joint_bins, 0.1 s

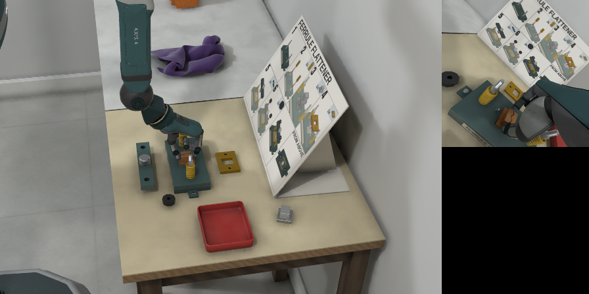R joints -5 79 103 -40 0, 536 53 47, 1 0 -100, 100 8 1, 12, tips 16 27 124, 17 64 126, 7 44 65. Torso joints 899. Base. Camera 469 -1228 1129, 9 77 -64, 99 -10 2

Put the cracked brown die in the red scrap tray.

128 124 130 130 128 0 128 128 128 128 128 128 128 128 128 128 128 128 128
